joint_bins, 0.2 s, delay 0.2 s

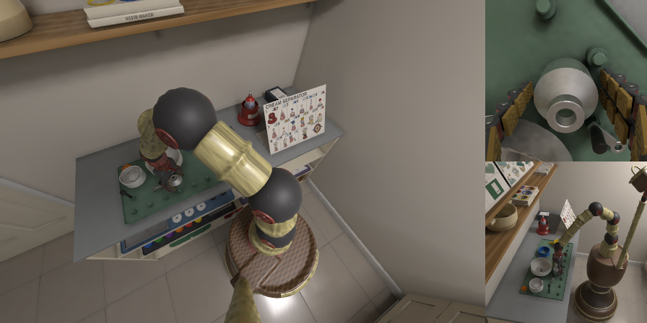R joints -19 11 37 93 0 38 -12, 532 172 31, 0 0 -100, -52 86 0, 86. Torso joints 143. Base. Camera 29 148 820, 40 -35 -85, -66 -75 0

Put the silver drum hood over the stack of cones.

128 128 128 128 128 128 128 112 128 128 128 128
